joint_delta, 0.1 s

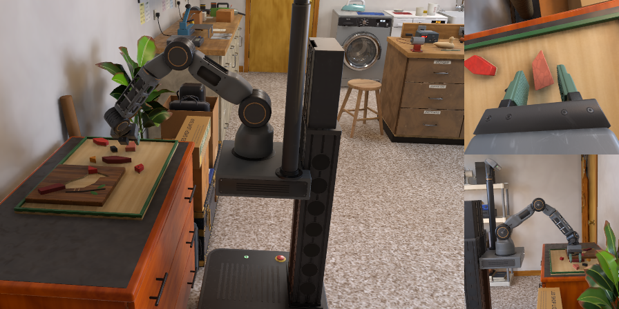R joints 0 48 94 -59 57 -47, 552 -135 60, -1 -71 -70, -100 1 0, 50. Torso joints 444. Base. Camera 47 1514 755, 5 -91 -41, -100 -7 1

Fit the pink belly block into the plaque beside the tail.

R504513495496493505500 B500500500
